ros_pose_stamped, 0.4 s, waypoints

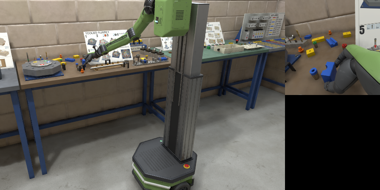R 431 -683 895, 70 -1 -71, -1 -100 1, 21, tips 16 22 124, 15 70 125, 6 45 63, -10 43 55. Base. Camera 909 1245 1472, -44 -80 -41, -88 47 3
pose: {position: {x: 0.4311, y: -0.6833, z: 0.8948}, orientation: {x: 0.925, y: -0.001, z: 0.380, w: 0.007}}
gripper: {position: 0.0211}
thumb: {thumb_x: 0.0160, thumb_y: 0.0215, thumb_z: 0.1243}
index: {index_x: 0.0152, index_y: 0.0705, index_z: 0.1253}
middle: {middle_x: 0.0063, middle_y: 0.0447, middle_z: 0.0629}
ring: {ring_x: -0.0099, ring_y: 0.0429, ring_z: 0.0553}
base: {forward: 0.0000, left: 0.0000, turn_left: 0.000}

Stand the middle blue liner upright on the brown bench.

pose: {position: {x: 0.4317, y: -0.6832, z: 0.8889}, orientation: {x: 0.925, y: -0.001, z: 0.380, w: 0.006}}
gripper: {position: 0.0061}
thumb: {thumb_x: 0.0183, thumb_y: 0.0446, thumb_z: 0.1183}
index: {index_x: 0.0188, index_y: 0.0477, index_z: 0.1182}
middle: {middle_x: 0.0063, middle_y: 0.0448, middle_z: 0.0628}
